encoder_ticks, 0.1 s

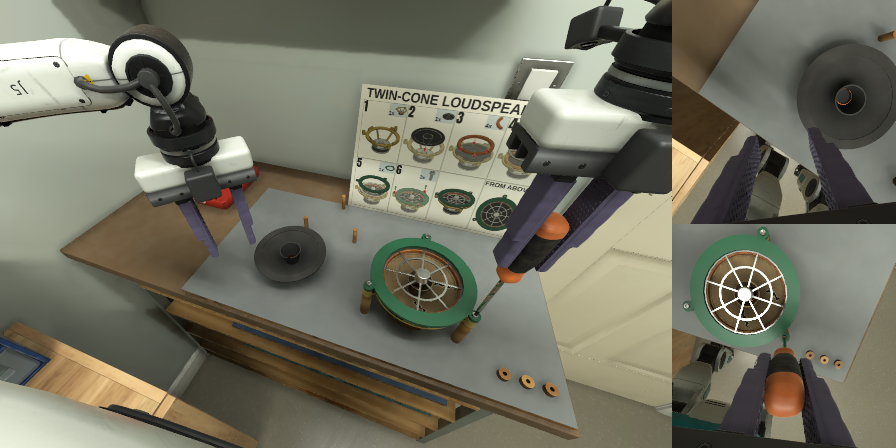R joints 133 36 -108 109 -55 88 61, 377 -136 247, 0 0 -100, 11 -99 0, 29. L joints 115 62 -104 120 -76 92 -82, 380 266 149, 0 0 -100, 66 -75 0, 51. Torso joints 386. Base. Head 15 45. Camera 148 21 477, 68 18 -71, 26 -97 0
3561,2454,822,3289,1423,3050,2739,29,3357,2755,867,3413,1186,3090,1115,51,386,0,0,2048,2219,2560

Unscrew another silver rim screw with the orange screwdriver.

3514,2465,875,3292,1393,3080,2424,19,3357,2754,867,3412,1186,3090,1115,51,386,0,0,2048,2219,2560
